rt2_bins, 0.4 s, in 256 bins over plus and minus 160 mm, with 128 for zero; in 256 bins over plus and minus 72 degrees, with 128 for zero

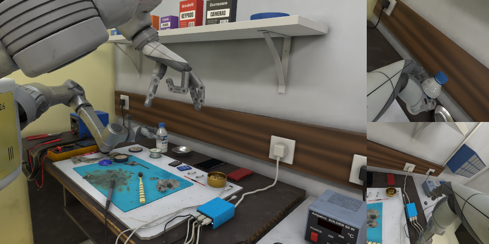R 559 50 1070, 0 0 -100, 100 0 0, 104, tips 9 -10 133, 26 112 135, 7 113 135, -11 43 73. L 486 575 836, 96 8 -26, 9 -100 1, 43, tips 14 -21 134, 24 -79 135, 6 -80 135, -11 -81 132. Camera 589 -578 1163, 0 98 -22, 100 1 3

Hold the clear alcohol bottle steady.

0 126 126 123 128 128 108 41 130 138 128 128 120 128 128 120 128 128 128 127 124 121 147 128 128 128 189 128 128 128 128 128 128 128 128 128 128 128 128
